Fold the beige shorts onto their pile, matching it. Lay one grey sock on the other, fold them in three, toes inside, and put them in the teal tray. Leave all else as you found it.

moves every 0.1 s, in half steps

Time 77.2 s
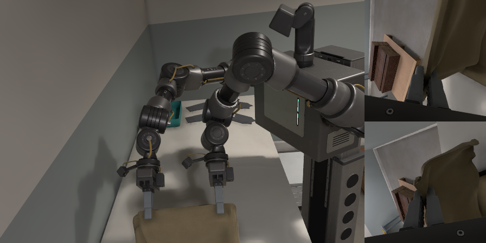C526 R456661437497569428502572569006e477601547 L505661435497569428502572569007e534564463

R500524532e485500527 L503526533502498499500
R501524534502500499500 L503526533
R501524534 L503524533502500499500
R501524534503500501500 L502522536503500501500e485522511
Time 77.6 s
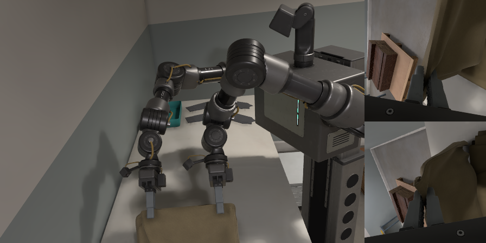C526 R456667445497570429503572570006e474602553 L506667443497570429502571570007e530568468

R499522535 L501524534
R501524534503500501500 L502524531503500501500
R501526534504500500500 L503524533
R501526534504500500500 L501524534504500500500
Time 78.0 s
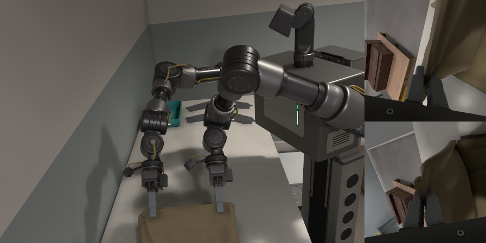C526 R456673452497572430502570572006e471603559 L506673450497572430502570572007e528573471

R501526534504498500500 L501526534504500500500
R500528532504498500500 L503528533504500500500
R502528531506500499500 L502528531504498500500
R502526531506500499500 L502528531506498499500
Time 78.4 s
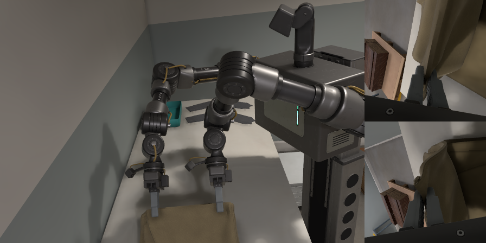C526 R457678458498574432502568574006e469604564 L506678457497574432502568574007e525578474

R500528532505500501500 L503528533507500500500
R500528532505500501500 L502528531505500501500
R502530531506500499500 L502528531504500500500
R500528528504500500500 L501526530504500500500
